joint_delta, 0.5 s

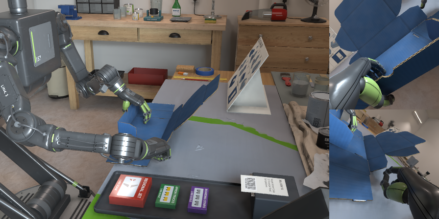R joints 40 33 -23 56 96 -68 -77, 586 -250 728, 17 34 -92, 43 82 38, 0, tips 33 78 95, 29 109 121, 5 41 64, -10 37 59, -22 38 55. L joints 17 12 -42 117 -7 -90 42, 437 55 734, 8 0 -100, -100 2 -8, 57, tips 15 -13 125, 21 -84 125, 3 -85 124, -12 -77 121, -28 -79 109. Torso joints 327. Base. Camera 768 -1213 1324, -15 91 -38, 99 17 0

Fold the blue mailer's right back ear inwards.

R530464461484478542551500t500500500i500501500m500500500r500500500l500500500 L500498501491508495498497t500500500i500503500m500503500r500500500l500499500 B500500500
